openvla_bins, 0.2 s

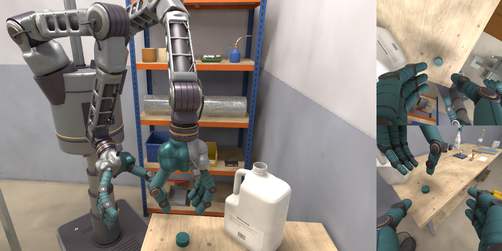R -180 272 831, 57 69 -44, -75 23 -62, 169, tips 0 -100 232, 37 97 235, 0 97 235, -37 97 235. L -22 248 762, -4 93 36, -95 8 -31, 70, tips 0 51 232, 37 -48 235, 0 -48 234, -37 -47 235. Camera 662, 0 -93 -36

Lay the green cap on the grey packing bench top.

done
